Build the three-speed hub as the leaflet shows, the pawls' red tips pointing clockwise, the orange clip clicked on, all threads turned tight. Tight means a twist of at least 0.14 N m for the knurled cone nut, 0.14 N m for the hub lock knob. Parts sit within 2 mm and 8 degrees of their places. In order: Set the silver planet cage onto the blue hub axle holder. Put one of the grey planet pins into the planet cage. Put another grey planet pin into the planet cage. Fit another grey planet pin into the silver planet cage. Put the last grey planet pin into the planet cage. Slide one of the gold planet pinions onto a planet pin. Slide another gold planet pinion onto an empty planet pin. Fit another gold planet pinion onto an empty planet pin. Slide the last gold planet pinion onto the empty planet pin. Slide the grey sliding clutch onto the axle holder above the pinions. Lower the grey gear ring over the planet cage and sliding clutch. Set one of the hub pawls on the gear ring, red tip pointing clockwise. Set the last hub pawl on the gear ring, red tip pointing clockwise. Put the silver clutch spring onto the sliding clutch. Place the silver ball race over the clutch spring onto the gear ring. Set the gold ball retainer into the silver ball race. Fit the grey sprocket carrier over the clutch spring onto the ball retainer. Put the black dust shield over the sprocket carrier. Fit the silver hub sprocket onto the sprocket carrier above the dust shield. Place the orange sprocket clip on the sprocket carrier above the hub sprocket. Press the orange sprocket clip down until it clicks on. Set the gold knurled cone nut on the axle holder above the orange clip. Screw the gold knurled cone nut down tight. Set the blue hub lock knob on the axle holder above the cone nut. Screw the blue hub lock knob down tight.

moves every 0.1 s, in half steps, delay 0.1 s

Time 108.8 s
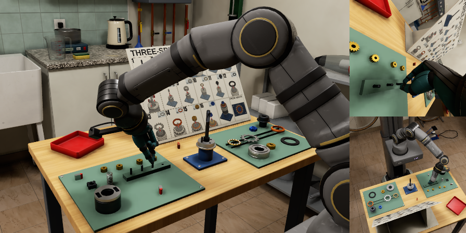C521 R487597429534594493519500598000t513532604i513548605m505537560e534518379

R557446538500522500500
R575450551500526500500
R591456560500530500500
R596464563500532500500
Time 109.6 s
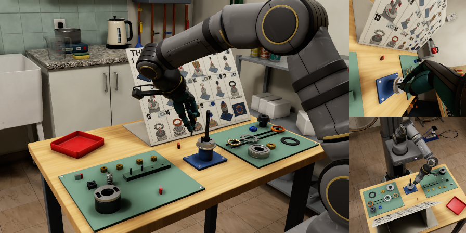C521 R513583447529594483549500587000t513532604i513548605m505537560e544513380

R536514523
R518522513501506498500
R506520505
hold
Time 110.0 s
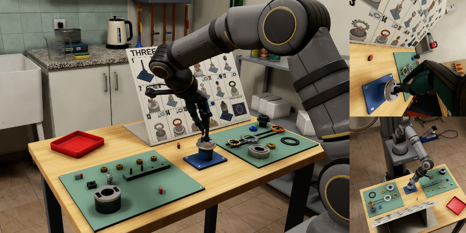C521 R519586451528594481555500583000t513532604i513548605m505537560e545514383

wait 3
R500500500
R501502498
R501504498
R500504500
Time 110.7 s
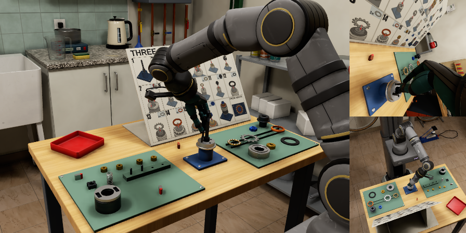C521 R519587450529594482555500583000t513532604i513548605m505537560e545514383

R500504500
R502504501
R502504501
R502504501
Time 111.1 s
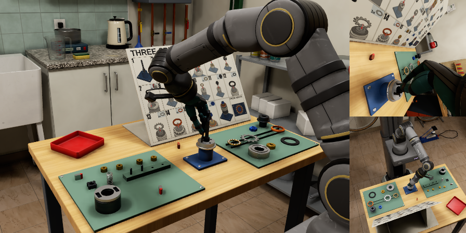C521 R519587450529594482555500584000t513532604i513548605m505537560e545514383

R502504501
R500506500
R502508501
R500510500
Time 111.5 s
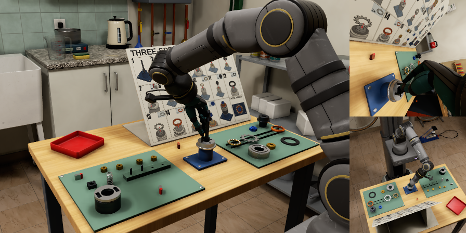C521 R519588450529594482555499583000t513532604i513548605m505537560e544514383

R502508501
hold
hold
hold
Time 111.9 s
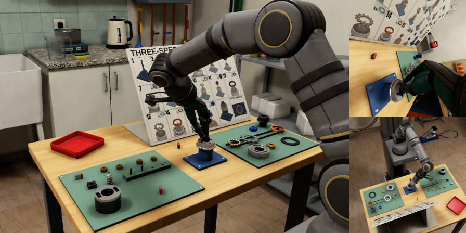C521 R519590450529594482555499583000t513532604i513548605m505537560e544515383

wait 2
Rt500499500i500501500
Rt500498500i500502500
Rt500497500i500503500
Rt500497500
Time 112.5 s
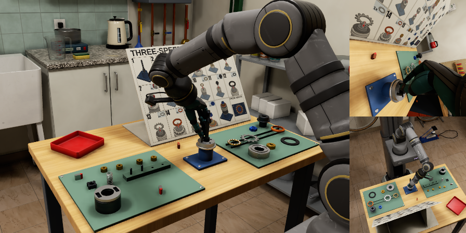C521 R519590450529594482555499583000t513531604i513549605m505537560e544515383

R499496502m500500501
R496480502500496503500t500498500
R490464502502490504500m500500502
R480450499503480508500
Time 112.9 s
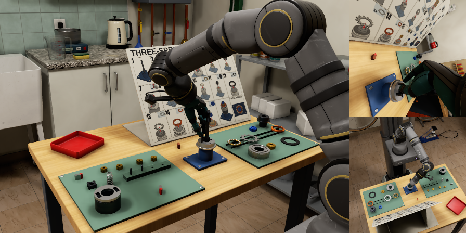C521 R519588451528594482554500584003t513528604i513551605m505537561e544515383

R466448494505472512500
R452458482508466515500
R444476470507464516500
R442494461506462518500
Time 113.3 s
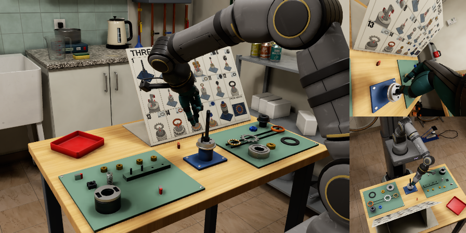C521 R511580448523597491536500593004t513527604i513551605m505537562e548509376

R444508458506462518500
R447518457504462520500
R450522457503462518500
R451526458502462520500
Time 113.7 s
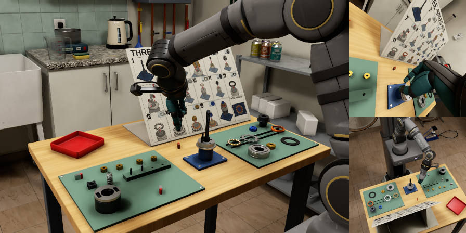C521 R502582442514599498517500599004t513527604i513551605m505537562e551507372

R454528458502460520500
R454530458499460520500
R453532457497462519500
R451534458496462520500
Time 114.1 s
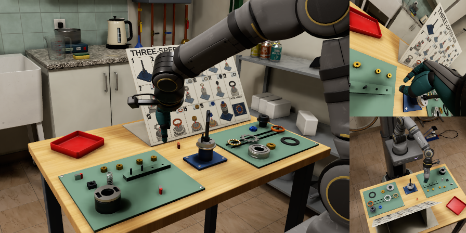C521 R493587434503600500492500600004t513527604i513551605m505537562e553505368

R451536458496462520500
R457536464496466517500
R465534473497474513500
R479524485498484509500
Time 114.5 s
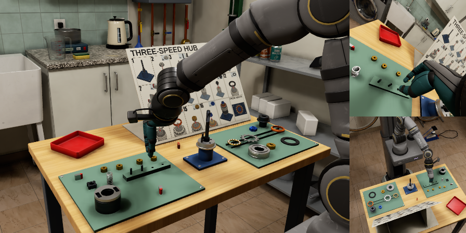C521 R484594426492600497469500595004t513527604i513551605m505537562e553505367

hold
R498504499499498502500
hold
hold
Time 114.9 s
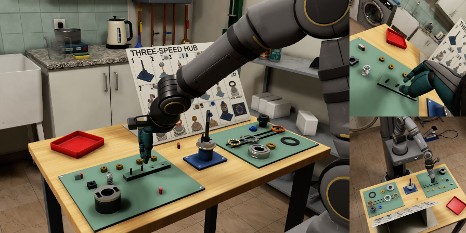C521 R482596425490599497466500594004t513527604i513551605m505537562e553505368

R497510500
R494520498e493506515
R491528498
R496526499
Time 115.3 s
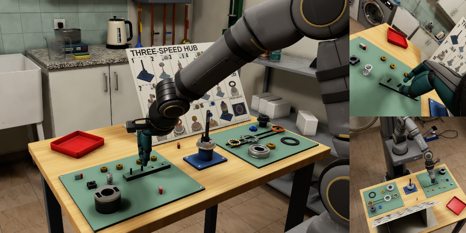C521 R481599425490599496466500594004t513527604i513551605m505537562e551506370

R497518500
hold
hold
hold
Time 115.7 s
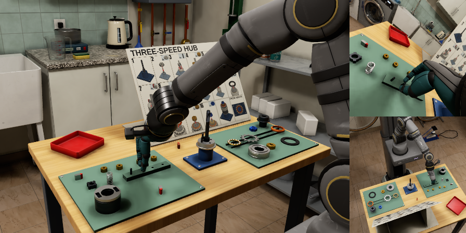C521 R481601425490599497466500594004t513527604i513551605m505537562e550506371

Rt500502500i500498500
Rt500504500i500496500
hold
Rt500501500i500499500
Rt500501500i500499500m500500499
Rm500500501
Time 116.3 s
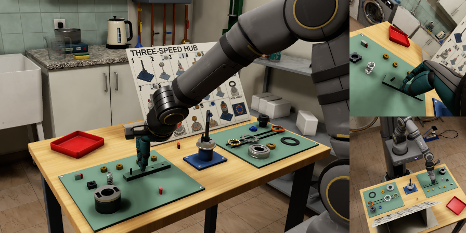C521 R481601425490599497466500594000t513531604i513548605m505537562e550506371

Ri500498500m500500499
Rt500501500
hold
Ri500498499m500500499
Rt500502499
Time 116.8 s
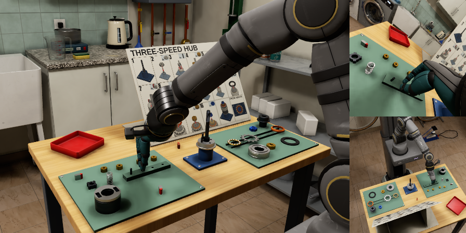C521 R481601425490599497466500594000t513531604i513547606m505537561e550506371

hold
R502496501
R503482503
R506466502t500501500
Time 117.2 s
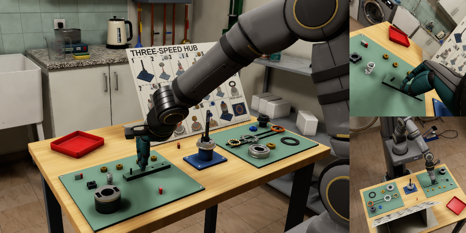C521 R481601425490599497466500594000t513531604i514547605m505537560e550506371

R523458504500496500500
R542458507500494500500
R570460510500490500500t500502500
R592458513500488500500
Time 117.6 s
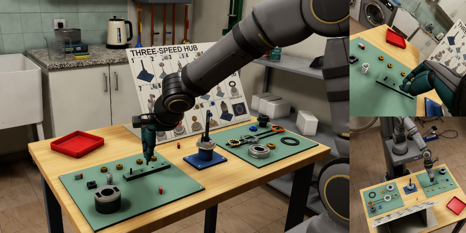C521 R485594425490599496464500593000t513531604i514546605m505537560e555504367

R608460516500484500500
R615462517498484499500
R616462518500482497500
R618462519498482499500
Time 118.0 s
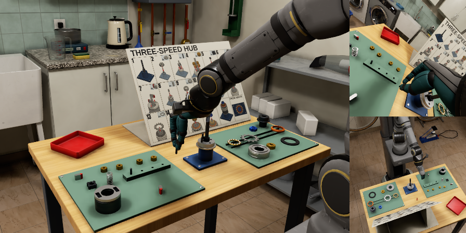C521 R504587428491599495456500590000t513531604i514547605m505537560e564501357

R614462527500480500500
R609464535500480500500
R593470548500482500500
R574478558500484500500
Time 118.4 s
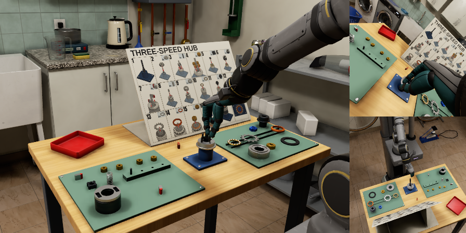C521 R526580434491599494445500584000t513531605i514547605m505537560e571501349

R545488570500486500500
R522496579501488498500
R499506572500490497500
R483516559501492498500
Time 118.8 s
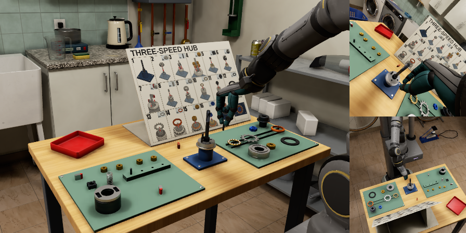C521 R532578445491599494439500579000t513531605i514547605m505537560e569501357

R470526532500492500500
R464532511500494500500
R469534497500496500500
R480530493
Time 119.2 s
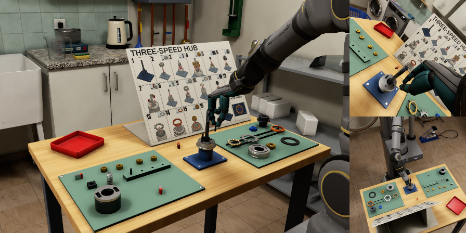C521 R527583450492599493436501577000t513531605i514547605m505537560e565502366

R491520495
R497510497
hold
hold
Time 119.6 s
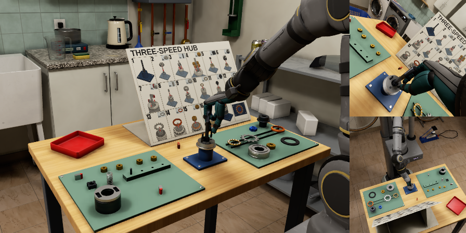C521 R525586449492599493435500576000t513531605i514547605m505537560e564503367

R500500500500498500500
hold
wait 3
R500504500
R500506500
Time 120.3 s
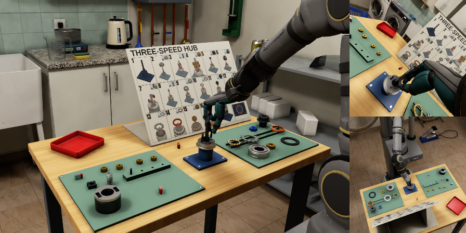C521 R525586449492599493435500576000t513531605i514547605m505537560e564503367

R500506500
R500506500
hold
R500504503
